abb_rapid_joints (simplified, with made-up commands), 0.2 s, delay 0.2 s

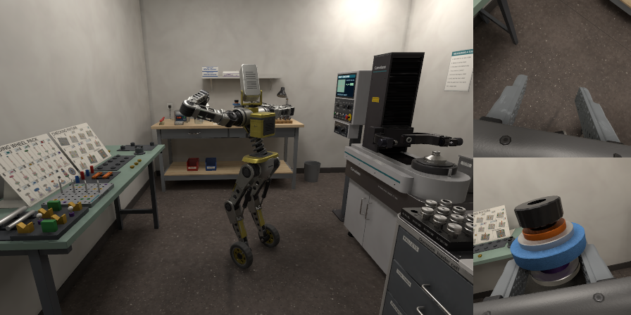R joints 93 96 -86 118 -15 21 -71, 465 -287 313, 73 68 0, 68 -73 0, 51. L joints 137 70 -103 133 -81 77 45, 382 209 265, 54 -20 -82, -35 -94 0, 58. Torso joints 407. Base. Camera -1167 1456 501, 66 -70 -27, -73 -68 0
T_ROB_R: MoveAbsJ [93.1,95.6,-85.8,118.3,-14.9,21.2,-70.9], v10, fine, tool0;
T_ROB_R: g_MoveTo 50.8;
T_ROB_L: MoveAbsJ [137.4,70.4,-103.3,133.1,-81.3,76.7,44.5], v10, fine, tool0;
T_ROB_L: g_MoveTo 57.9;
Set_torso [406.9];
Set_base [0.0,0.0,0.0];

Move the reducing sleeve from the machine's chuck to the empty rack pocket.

T_ROB_R: MoveAbsJ [93.2,95.7,-85.4,118.6,-14.9,21.0,-70.6], v600, fine, tool0;
T_ROB_R: g_MoveTo 40.9;
T_ROB_L: MoveAbsJ [137.5,70.9,-103.2,133.5,-81.3,76.7,44.4], v300, fine, tool0;
Set_base [-130.5,13.4,-11.9];
